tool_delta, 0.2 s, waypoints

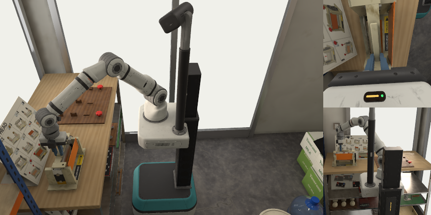R -491 929 815, 0 100 0, 100 0 7, 16. Base. Camera 1099, 0 62 78, 100 -1 0

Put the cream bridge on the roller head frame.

R500500504499500501484 B500500500
